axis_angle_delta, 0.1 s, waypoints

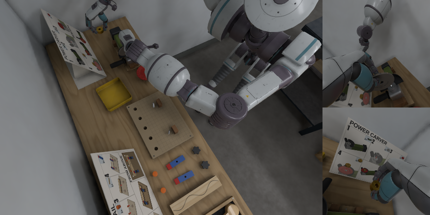R 587 -719 1038, 2 -1 -100, 86 -50 2, 31, tips 21 32 153, 34 84 154, 9 84 154. L 564 -471 1076, -9 -37 -93, 20 90 -38, 4, tips 23 -49 150, 29 -73 153, 5 -74 154. Base. Camera 925 154 1868, -28 -27 -92, -72 69 1

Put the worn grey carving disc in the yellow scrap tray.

right position: 0.1 0.0 0.1; gripper: 1.7; thumb: 0.2 2.7 -0.8; index: -0.2 -1.2 -0.3; middle: 0.0 -1.4 -0.5
left position: 7.4 2.3 -0.3; rotation: 0.30 0.01 0.95 17.7; gripper: 0.0; thumb: 0.1 -1.3 -0.4; index: 0.0 1.3 -0.4; middle: 0.1 0.6 -0.2
base: 0.0 -0.1 0.0
